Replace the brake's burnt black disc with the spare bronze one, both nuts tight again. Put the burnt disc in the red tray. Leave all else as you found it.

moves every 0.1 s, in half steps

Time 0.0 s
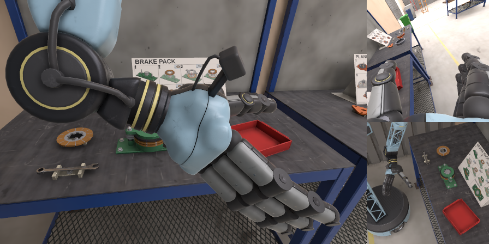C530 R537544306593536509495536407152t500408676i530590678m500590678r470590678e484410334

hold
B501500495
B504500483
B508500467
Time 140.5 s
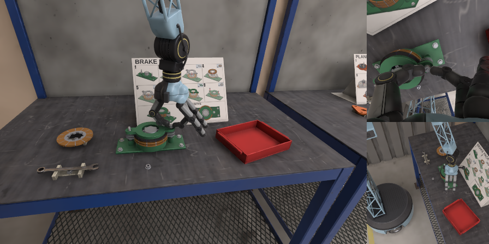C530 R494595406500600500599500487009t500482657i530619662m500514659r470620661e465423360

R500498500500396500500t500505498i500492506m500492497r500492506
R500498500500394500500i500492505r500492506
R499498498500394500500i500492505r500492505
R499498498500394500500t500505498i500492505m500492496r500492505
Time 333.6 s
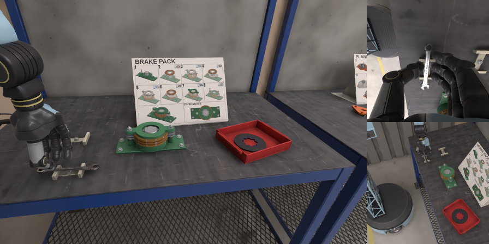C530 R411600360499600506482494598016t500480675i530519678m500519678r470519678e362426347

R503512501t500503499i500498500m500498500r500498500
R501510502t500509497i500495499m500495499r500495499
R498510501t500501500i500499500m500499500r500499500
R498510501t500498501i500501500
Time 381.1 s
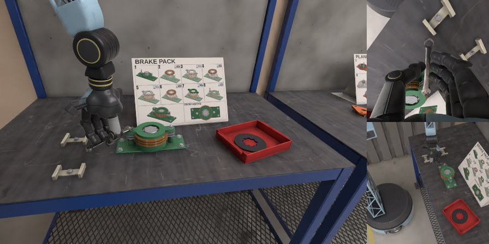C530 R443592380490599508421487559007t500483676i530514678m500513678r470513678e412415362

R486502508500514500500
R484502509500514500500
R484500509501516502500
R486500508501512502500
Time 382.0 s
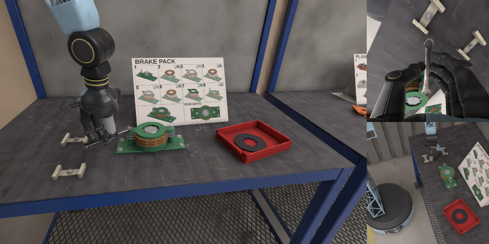C530 R441592382491599510429487569007t500483676i530514678m500513678r470513678e411414361

R491500505500506500500
R490500506500508500500
R490500506501508502500
R490500506501506502500t500525488i500493498r500485493
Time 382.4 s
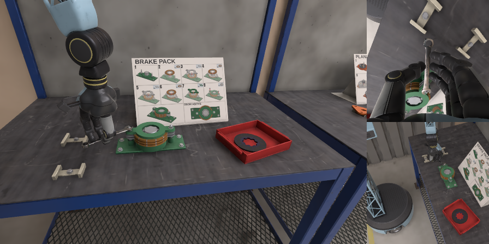C530 R440592383492599510432487572007t500483676i530513678m500513678r470513678e411414361

R491500508501506502500e495502498
R491500508500506500500
R490500506500508500500
R491500508500508500500
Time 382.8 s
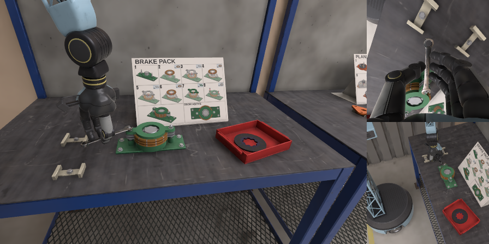C530 R439592384492599510435487575007t500483676i530513678m500513678r470513678e410414361

R491500508501508502500
R491500508501506502500
R491500508500506500500
R491500508500506500500
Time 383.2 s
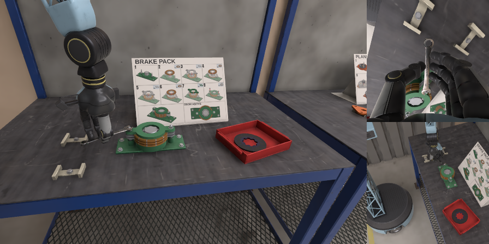C530 R439592384492599511438487577007t500483676i530513678m500513678r470513678e411414361

R491500508500508500500
R491500508501508502500
R491500508501508502500
R491500508500508500500
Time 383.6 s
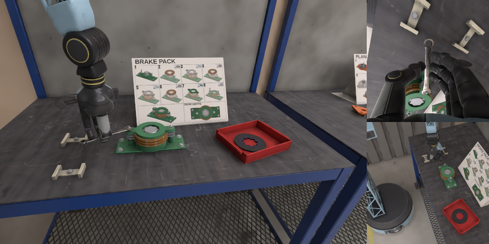C530 R438592385493599511442487580007t500483676i530513678m500513678r470513678e411413361

R491500508500506500500
R491500508500506500500
R491500508501508502500
R491500508501508502500
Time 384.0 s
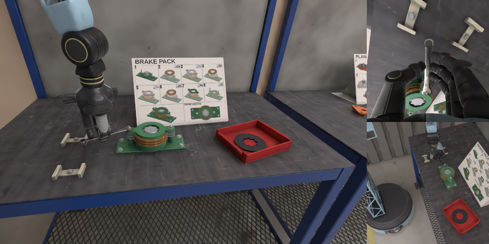C530 R438592386493599511445487583007t500483676i530513678m500513678r470513678e411413361

R491500508501508502500
R491500508500508500500
R491500508500508500500
R491500508500506500500
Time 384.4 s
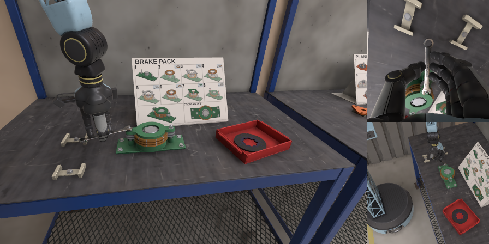C530 R437592387494599512450487585007t500483676i530513678m500513678r470513678e411413361

R491500508501506502500
R491500508501508502500
R491500508501508502500
R491500509500508500500
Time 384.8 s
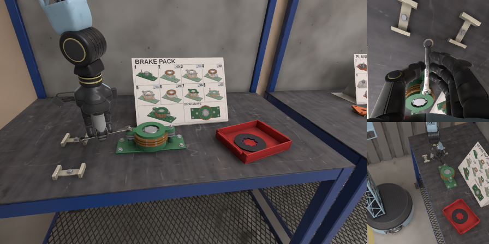C530 R436592388494599512453487587007t500483676i530513678m500513678r470513678e412413361

R491500509500506500500
R491500509500508500500
R491500509501508502500
R491500509501508502500
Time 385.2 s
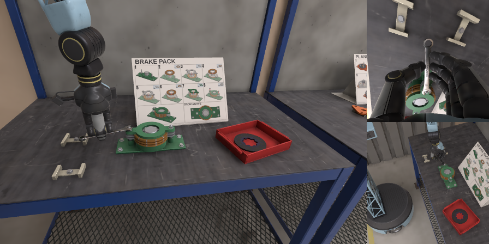C530 R436592389495599512457487590007t500483676i530513678m500513678r470513678e413412361

R491500509501506502500
R491500509500506500500
R491500509500508500500e493500499
R490500510500508500500e493500499
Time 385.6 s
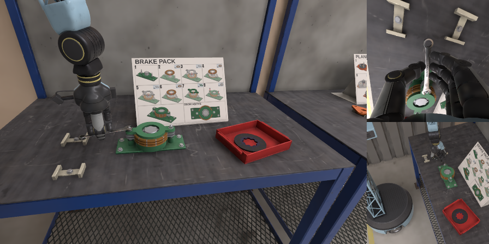C530 R436592389496599512461487591007t500483676i530513678m500513678r470513678e413412361

R491500509501508502500e496500500
R491500509501508502500e503500501
R491500509501508502500e503500501
R491500509500506500500e504498500
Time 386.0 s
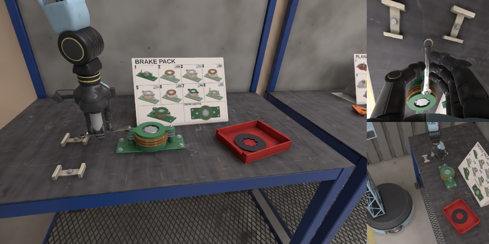C530 R435592391496599513466487593007t500483676i530513678m500513678r470513678e413412361

R491500509500506500500e502498499
R491500509502508499500e502500499
R500500500500500500500e500500500
hold
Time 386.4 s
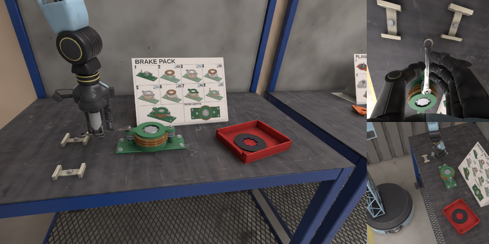C530 R435592391497599513468487594007t500483676i530513678m500513678r470513678e413412361

hold
hold
hold
hold
R497500504500502500500
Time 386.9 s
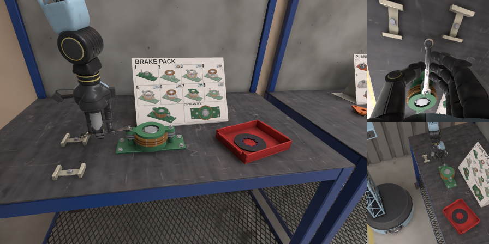C530 R435592391496599512467487593007t500483676i530513678m500513678r470513678e413412361

R497500504500506500500
R497500506500508500500
R497500506500508500500
R498502508500508500500
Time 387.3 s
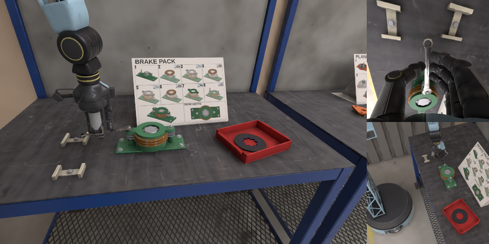C530 R435592391497599512471487595007t500483676i530512678m500513678r470514678e414412361

R496502509
R498500508500504500500
R498500508
hold
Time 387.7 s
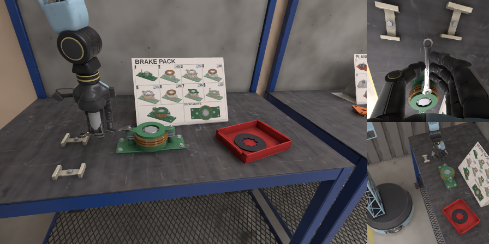C530 R435592392497599512472488595007t500483676i530512678m500513678r470514678e415412361

hold
hold
R498500508503504501500
R496500509503508501500i500495498m500489495
R497500511500508500500
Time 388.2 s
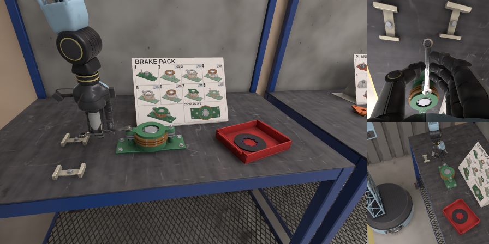C530 R435592392498599513474487596007t500483676i530512678m500513678r470514678e414412361

R497500511500508500500e510500501
Re500500500
hold
hold
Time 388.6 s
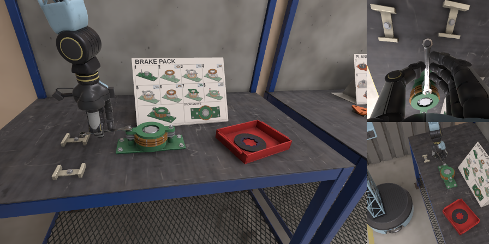C530 R434592393498599513476487596007t500483676i530512678m500513677r470514678e415412361

R498500508
R497500511501506502500
R497500511501508502500
R497500511500508500500
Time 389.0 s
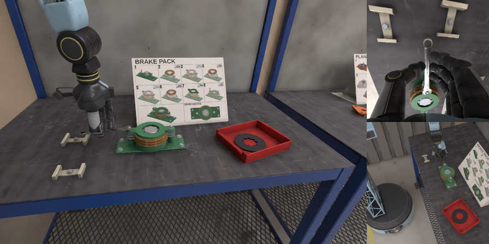C530 R434592393498599513479487597007t500483676i530512678m500513677r470514678e416412361

R497500511500508500500
R498500513500508500500
R497500511501508502500
R498500513503508501500
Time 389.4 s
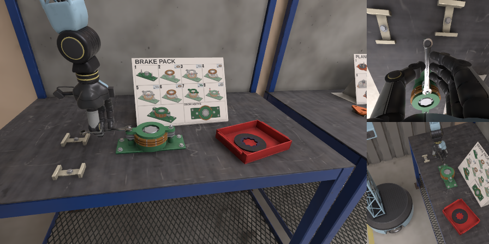C530 R434592394498599512483488598007t500483676i530512678m500513677r470514678e418412361

R497500511502508499500e496502500
R497502511500508500500e498502501
R498502513500508500500e497504502
R498500513500510500500e487504501
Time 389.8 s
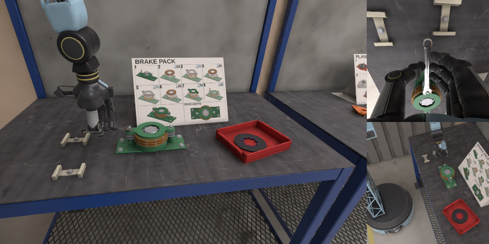C530 R434592395499599513487487598007t500483676i530512678m500513677r470514678e417412361

R498500513502508499500e477504499
R498500513503508501500e474506499
R498500513501508502500e477506499
R498500513500510500500e486504499
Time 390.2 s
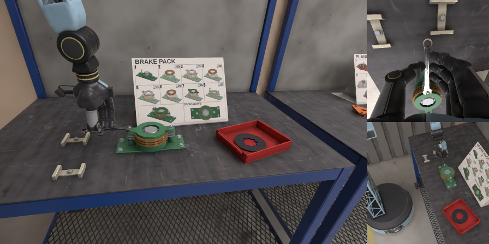C530 R434592396499599513492487599007t500483676i530512678m500513677r470514678e413413361

R498500513500508500500e493504499
R498500513502508499500
R498498513503508501500
R498500513502510499500
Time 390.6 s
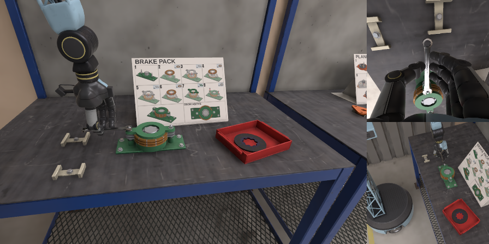C530 R434592397501599513496487599007t500483676i530512678m500513677r470514678e412413361

R499500514500508500500
R499500514500508500500t500526487i500497499m500490496r500483493
R500500512501508502500
hold
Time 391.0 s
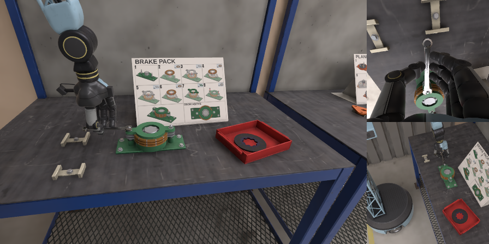C530 R434592398501599513501487599007t500483676i530512678m500513677r470514678e410414361

hold
hold
R499500510502504499500
R500500512502508499500
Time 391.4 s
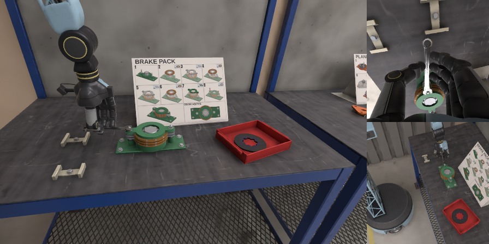C530 R434592398501599513501487599007t500483676i530512678m500513677r470514678e410414361

R501500513
R501500513500508500500
R501500513500510500500
R501500513503510501500
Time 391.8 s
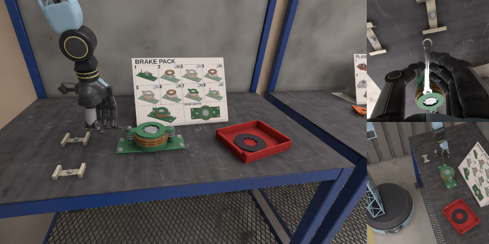C530 R434592399502599512506488599007t500483676i530512678m500513677r470514678e407415361

R501500513503508501500
R501500513500508500500
R501500513500510500500
R501500513502510499500
